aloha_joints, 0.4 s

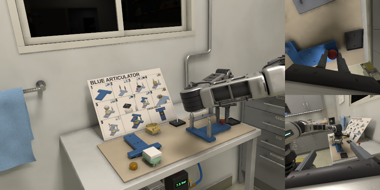R joints 22 26 8 124 -69 89 -37, 342 -116 270, 0 99 -15, 100 1 6, 110. L joints 67 48 -74 115 -104 95 40, 389 182 48, -1 0 -100, -41 -91 0, 29. Torso joints 441. Base. Camera -372 860 474, 90 -34 -28, -38 -92 -8
[1.173, 0.845, -1.293, 2.009, -1.812, 1.659, 0.698, 0.26, 0.379, 0.446, 0.140, 2.169, -1.204, 1.555, -0.646, 1.00, 0.441, 0.000, 0.000, 0.000]

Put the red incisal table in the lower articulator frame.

[1.164, 0.849, -1.296, 2.006, -1.822, 1.646, 0.693, 0.17, 0.379, 0.446, 0.140, 2.169, -1.204, 1.556, -0.646, 1.00, 0.441, 0.000, 0.000, 0.000]
